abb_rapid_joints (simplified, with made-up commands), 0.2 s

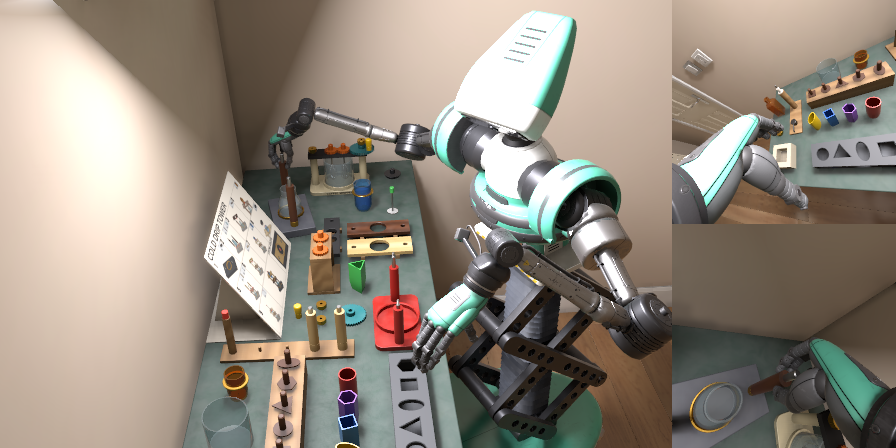R joints 3 59 37 84 33 -81 31, 396 -717 163, -1 0 -100, 52 -86 -1, 17, tips 15 31 124, 24 64 125, 6 64 124, -9 41 59, -21 40 53. L joints 36 68 4 117 68 -94 24, 471 371 309, 0 0 -100, -100 0 0, 96, tips 15 12 123, 21 -106 124, 4 -106 125, -12 -107 122, -28 -104 102. Torso joints 230. Base. Camera 991 1209 1226, -31 -78 -54, -91 41 -8
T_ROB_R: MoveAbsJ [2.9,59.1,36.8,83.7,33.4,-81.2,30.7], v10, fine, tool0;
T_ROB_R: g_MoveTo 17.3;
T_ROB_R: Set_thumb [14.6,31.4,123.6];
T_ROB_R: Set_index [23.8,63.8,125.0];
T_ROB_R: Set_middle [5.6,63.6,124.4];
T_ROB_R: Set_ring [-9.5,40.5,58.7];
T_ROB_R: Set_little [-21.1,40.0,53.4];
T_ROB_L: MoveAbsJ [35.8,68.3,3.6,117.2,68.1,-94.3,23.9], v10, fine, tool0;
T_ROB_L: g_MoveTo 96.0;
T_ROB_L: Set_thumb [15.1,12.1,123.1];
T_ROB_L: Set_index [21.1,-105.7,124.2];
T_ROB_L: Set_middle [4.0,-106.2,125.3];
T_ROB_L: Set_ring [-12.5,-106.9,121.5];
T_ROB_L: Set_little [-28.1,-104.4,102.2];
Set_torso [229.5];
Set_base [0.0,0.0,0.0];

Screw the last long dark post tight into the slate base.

T_ROB_R: MoveAbsJ [12.4,61.6,24.0,81.3,22.5,-92.1,57.3], v300, fine, tool0;
T_ROB_R: g_MoveTo 2.8;
T_ROB_R: Set_thumb [16.4,46.2,118.9];
T_ROB_R: Set_index [22.6,56.8,122.8];
T_ROB_R: Set_middle [5.5,57.1,121.8];
T_ROB_R: Set_ring [-9.5,41.0,57.5];
T_ROB_R: Set_little [-20.9,40.3,52.8];
T_ROB_L: MoveAbsJ [35.7,68.3,3.7,117.1,68.1,-94.3,23.8], v10, fine, tool0;
Set_base [0.0,-0.2,0.0];
